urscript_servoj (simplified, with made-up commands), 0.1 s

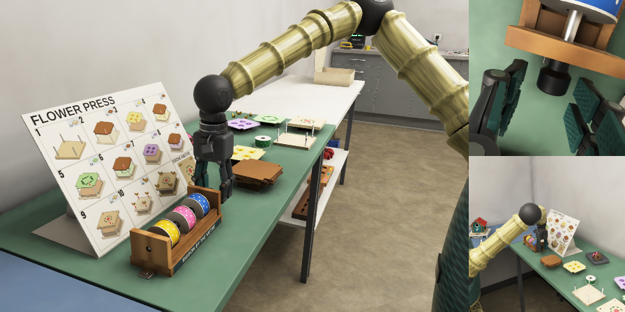R joints 134 22 51 105 128 66 -33, 687 -20 50, -1 0 -100, 100 5 -1, 51. Torso joints 437. Camera 293 669 447, 41 -84 -36, -89 -45 2
servoj([2.3328, 0.3925, 0.8896, 1.8357, 2.2258, 1.1492, -0.5692])
rq_move(140)
set_torso([0.437])

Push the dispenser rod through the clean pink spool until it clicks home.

servoj([2.3465, 0.3999, 0.8995, 1.8290, 2.2375, 1.1718, -0.5776])
